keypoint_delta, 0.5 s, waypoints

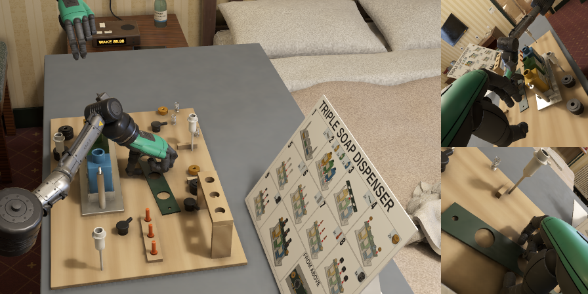R -124 896 1188, 0 100 0, 94 0 35, 29, tips 16 16 107, 16 78 108, 6 44 74, -10 40 66, -21 39 59. L -322 700 1414, 18 96 -23, -36 28 89, 31, tips 15 -23 124, 24 -70 125, 6 -70 125, -10 -40 66, -22 -39 59. Base. Camera 902, 2 56 82, 100 -4 0

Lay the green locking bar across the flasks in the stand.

R500500500506501503494501498t501503499i501495500m500500499r500500500l500500500 L500500500498501504502499496t500500500i500500500m500500500r500500500l500500500 B500500500
